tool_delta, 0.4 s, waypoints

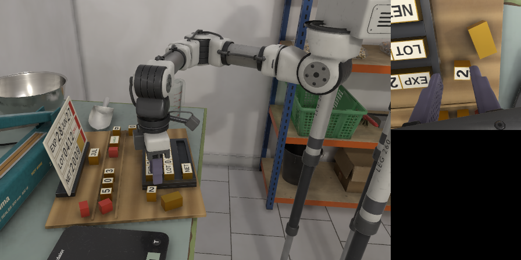R -77 443 608, 1 100 0, 27 -1 -96, 35. Base. Camera 521, 2 47 88, 100 -3 0

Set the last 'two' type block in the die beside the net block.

R490505508500500526500 B499500500
